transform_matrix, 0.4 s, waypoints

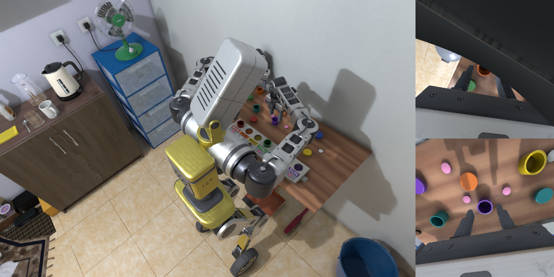R 479 85 57, 0 1 -100, -8 -100 -1, 50. L 591 308 59, 9 3 -100, 31 -95 0, 50. Base. Camera -236 -494 1047, 29 56 -78, 78 -61 -15
right matrix: 0.997 -0.079 0.003 0.479 -0.079 -0.997 0.007 0.085 0.003 -0.007 -1.000 0.057; gripper: 0.050
left matrix: 0.946 0.312 0.091 0.591 0.311 -0.950 0.028 0.308 0.096 0.002 -0.995 0.059; gripper: 0.050
base: 0.000 0.000 0.000

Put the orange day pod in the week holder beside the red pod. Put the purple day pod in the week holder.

right matrix: 0.997 -0.080 0.003 0.479 -0.080 -0.997 0.007 0.084 0.003 -0.007 -1.000 0.029
left matrix: 0.944 0.316 0.095 0.592 0.314 -0.949 0.034 0.307 0.101 -0.002 -0.995 0.028
